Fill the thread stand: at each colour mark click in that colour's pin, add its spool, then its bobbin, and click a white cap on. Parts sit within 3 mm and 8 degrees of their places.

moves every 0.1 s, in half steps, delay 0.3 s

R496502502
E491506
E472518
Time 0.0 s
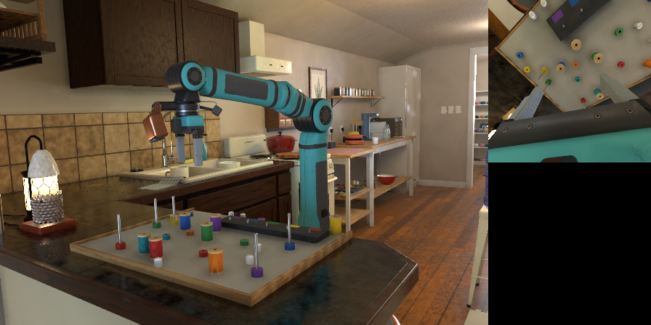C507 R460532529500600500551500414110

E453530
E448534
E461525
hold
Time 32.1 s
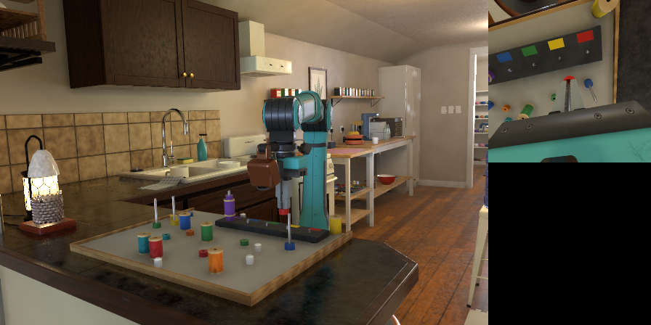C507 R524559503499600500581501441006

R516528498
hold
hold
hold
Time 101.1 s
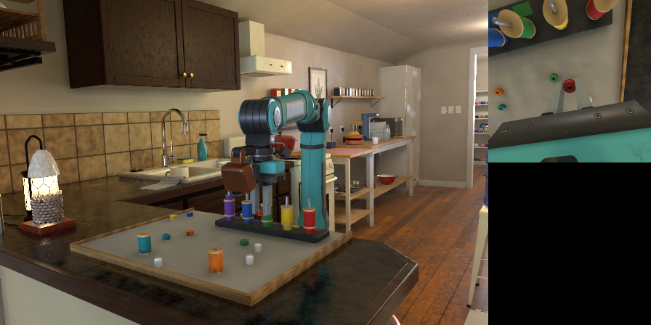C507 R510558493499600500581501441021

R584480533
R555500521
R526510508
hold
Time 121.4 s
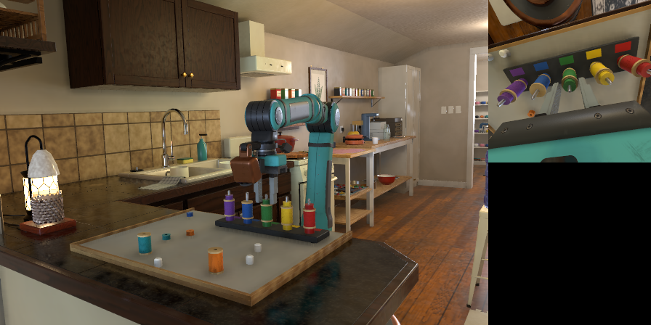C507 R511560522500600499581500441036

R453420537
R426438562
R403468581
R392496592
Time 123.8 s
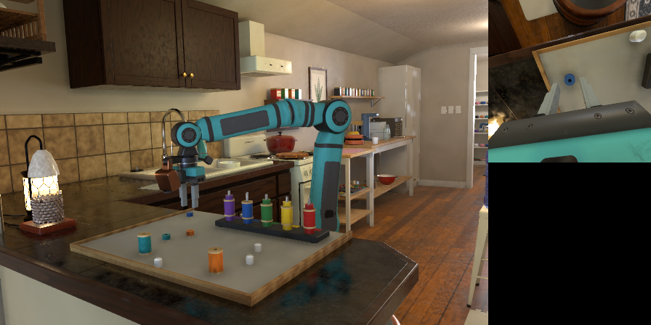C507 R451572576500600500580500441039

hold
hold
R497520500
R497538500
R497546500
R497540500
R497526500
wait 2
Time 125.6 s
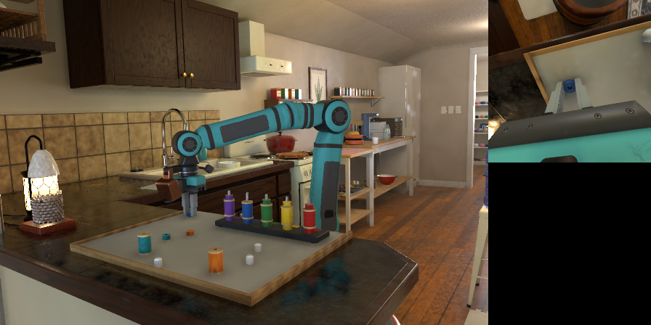C507 R451579575500600500580500441021

R548424454
R565424437
R577430426
R582438422
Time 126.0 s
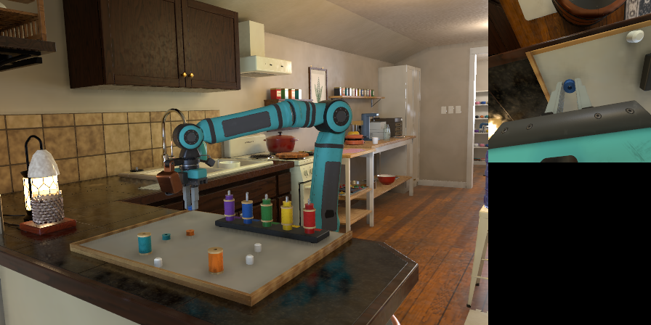C507 R454572573500600500580500441021

R585440420
R585440420
R587442419
R587444419
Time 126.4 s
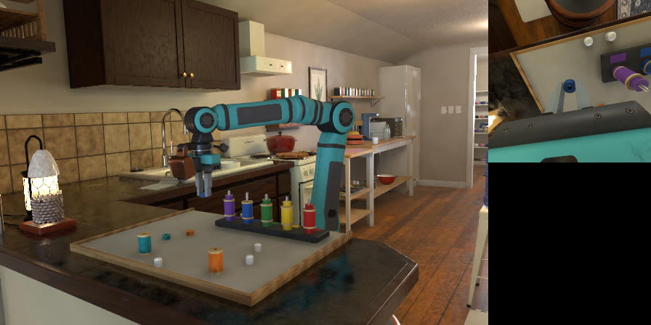C507 R465561563500600500580501441021

R588448417
R587452416
R585470420
R575492427
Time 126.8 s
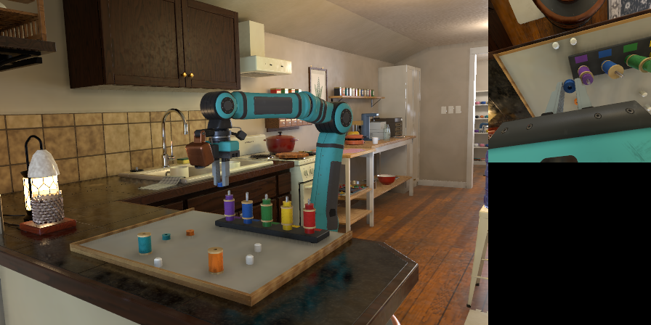C507 R481550548500600500580501441021

R557516446
R533530468
R512532486
R502524496
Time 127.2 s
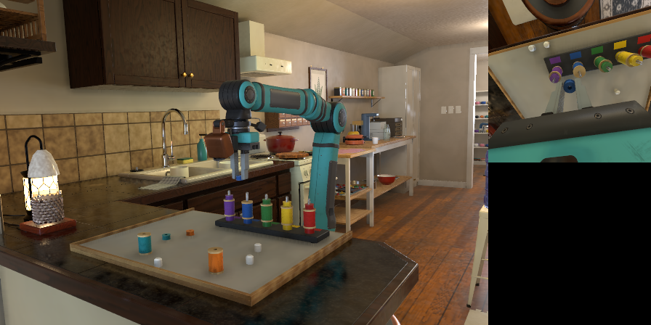C507 R495545535500600500580501441021

hold
hold
hold
hold
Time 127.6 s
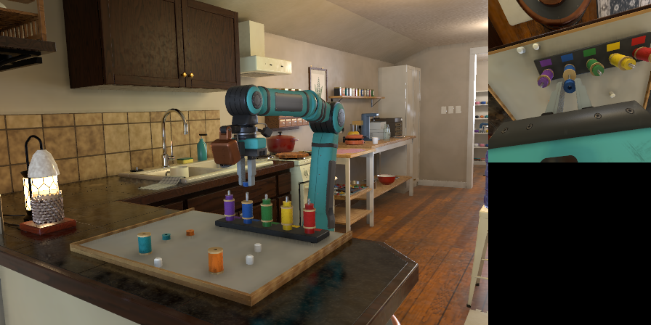C507 R499549532500600500580500441021

R494514499
R496524501
R496532501
R496534501
R496536501
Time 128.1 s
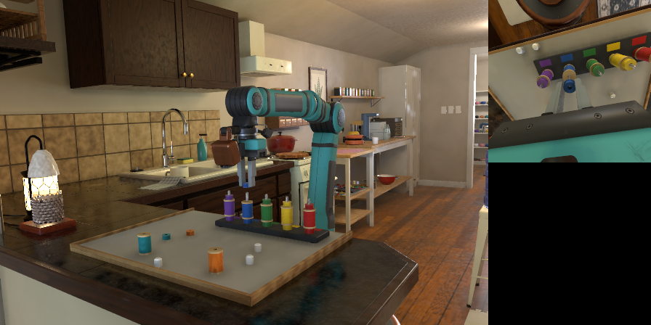C507 R499550532500600500580500441021

R496540501
R497538500
R497530500
R497520500
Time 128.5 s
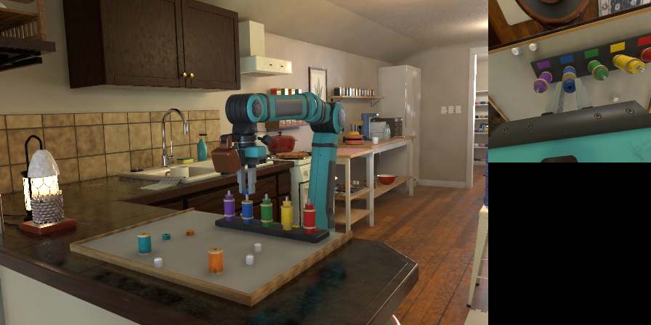C507 R499555532500600500580500441021

hold
hold
hold
R496504501500500500514
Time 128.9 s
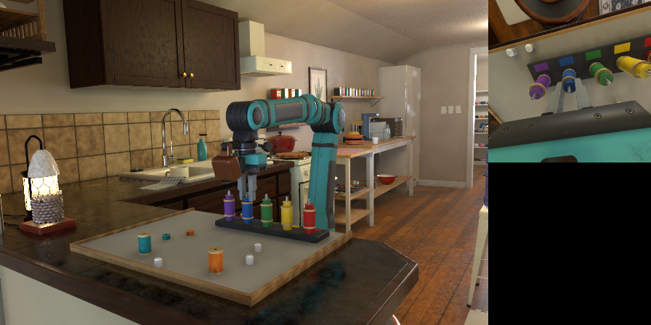C507 R499559532500600500580500441021

hold
hold
hold
R492498496
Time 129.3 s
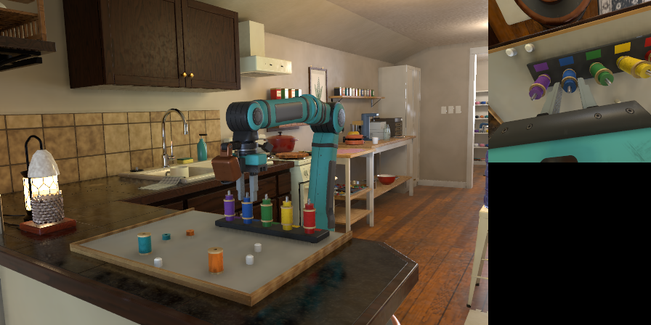C507 R499560532500600500580500441036

R487492490
R473492467
R453502440
R434516414
R420524398
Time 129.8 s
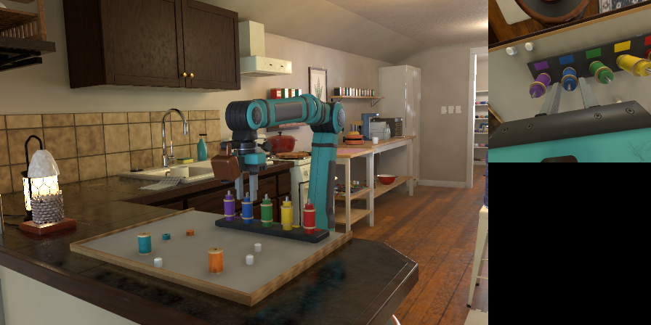C507 R498558531500600500580500441035

R415526391
R415526391
R415526391
R415526391
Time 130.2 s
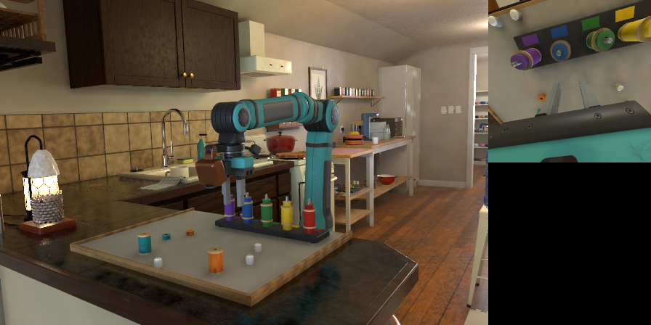C507 R488560517500600500580500441035

R414528390500500500497
R414528390500500500497
R414528390
R414528390
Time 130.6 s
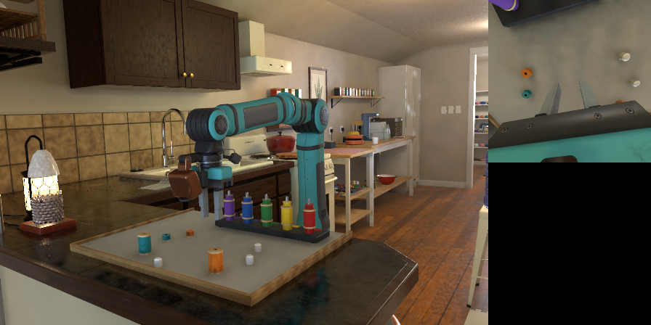C507 R474564499500600500580500441035

R416526393
R420526398
R431522414
R448518436
